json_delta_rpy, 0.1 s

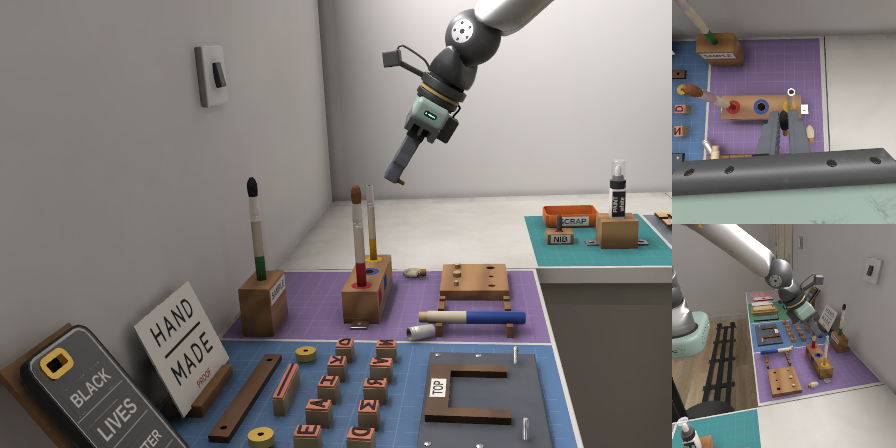R 558 -295 188, 54 1 -84, 6 -100 3, 9. Base. Camera 442 718 374, 20 -95 -25, -98 -19 -7

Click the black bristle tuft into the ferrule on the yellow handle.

{"arm": {"position": {"x": 3.7, "y": 0.8, "z": 8.8}, "rotation": {"roll": -0.3, "pitch": -5.3, "yaw": -4.0}, "grip": 0.00}}
